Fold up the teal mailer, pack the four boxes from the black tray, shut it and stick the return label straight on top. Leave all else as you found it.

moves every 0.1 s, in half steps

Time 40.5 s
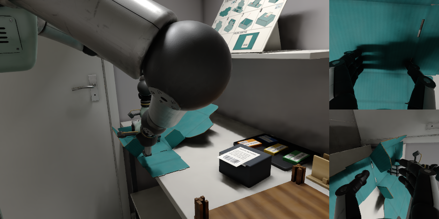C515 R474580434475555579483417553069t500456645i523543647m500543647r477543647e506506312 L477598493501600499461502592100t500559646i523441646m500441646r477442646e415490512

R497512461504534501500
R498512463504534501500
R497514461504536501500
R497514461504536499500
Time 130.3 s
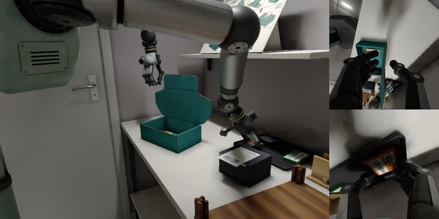C515 R587597455555580524489478597039t500470644i523537647m500527646r477527646e540492377 L487539526510599490572500570025t500523645i523479647m500480646r477479647e410447510

Rt500514497i500488498m500495499r500496499
Rt500512497i500489498m500496499
Ri500488499m500496500r500496500
R498494499t500506499i500490499m500499500r500499500
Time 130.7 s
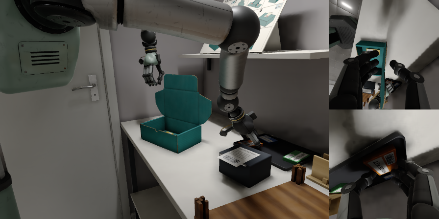C515 R587597456555580524489478597032t500473644i523537647m500523645r477523645e540492377 L487539526510599490572500570025t500523645i523479647m500480646r477479647e410447510

R498478499t500504500m500501501r500501501
R493458498t500502500i500491499m500503501r500503501e507476494
R470438490t500501500i500492499m500504501r500503501e511464482
R449430484i500493499r500503500e513460473
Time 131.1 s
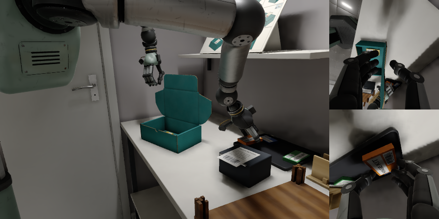C515 R586591455555580524489478597035t500471645i523537647m500524646r477524646e542487373 L488539526510599490572500570025t500523645i523479647m500480646r477479647e410447510

R463454488t500501500i500494499m500503500
R486480496500502500500t500501500r500502500
Ri500493499m500501500
R498500501t500504499m500499500r500499500
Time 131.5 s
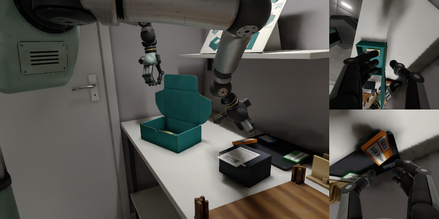C515 R580583453555580524490478597038t500471645i523532646m500527646r477527646e543484371 L487539526510599490572500570025t500523645i523479647m500480646r477479647e410447510

Rt500499500i500496500m500501500r500501500
R484488494500498500500
R456462484501492502500
R432448474499488502500
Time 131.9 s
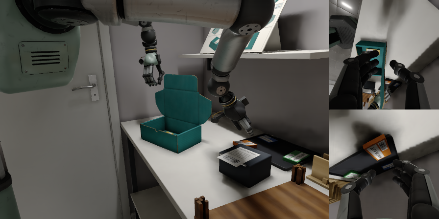C515 R576580452554580526487478597039t500471645i523528646m500528646r477528646e543482367 L488539526510599490572500570025t500523645i523479647m500480646r477479647e410447510

R419456472499484502500
R412470470498478501500e506482463
R407484469499476502500e503486466
R403494474497476503500
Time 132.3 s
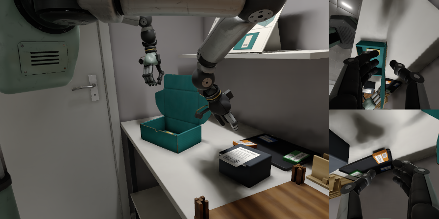C515 R559573446549581532475478594040t500470645i523528646m500528646r477528646e544478358 L487539526510599490572500570025t500523645i523479647m500480646r477479647e410447510

R402496487497476503500
R407498509497480503500
R411500537499484502500e495506562
R417504558499488502500e490508588
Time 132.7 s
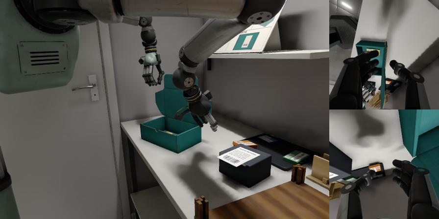C515 R536572448541583539459479589040t500470645i523528646m500528646r477528646e544479363 L487539525510599490572500570025t500523645i523479647m500480646r477479647e410447510

R423504566499490502500e484510594
R429502571498492501500e477510600
R435500575500494500500e471508600
R438500581500496500500
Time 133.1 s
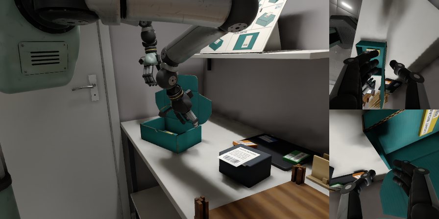C515 R521573464538583540454479586040t500470645i523528646m500528646r477528646e540480384 L487539526510599490572500570025t500523645i523479647m500480646r477479647e410447510

R443504581500496500500
R450518573
R465550550500498500500
R480578525e477544528
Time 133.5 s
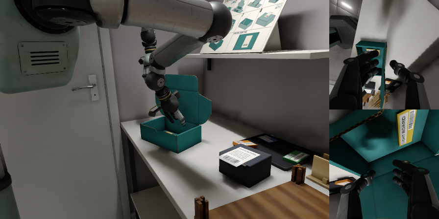C515 R511579479537584541452480585040t500470645i523528646m500528646r477528646e531486400 L487539526510599490572500570025t500523645i523479647m500480646r477479647e410447510

R493592506e481546514
R499584498e485544504
R501556496e491532498
R501524498e498512499
